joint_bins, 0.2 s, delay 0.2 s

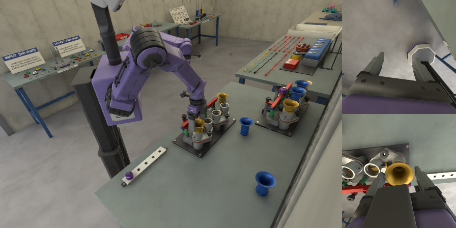R joints 154 25 20 129 -35 -50 106, 392 -196 172, 0 0 -100, -71 -70 0, 84. L joints 140 67 30 107 78 88 -13, 468 380 169, 0 0 -100, -27 -96 0, 78. Torso joints 811. Base. Camera 211 -919 781, 6 81 -59, 98 -15 -10

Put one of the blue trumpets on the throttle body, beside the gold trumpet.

129 140 117 115 129 116 115 227 127 127 129 127 129 127 128 212 128 128 128 128
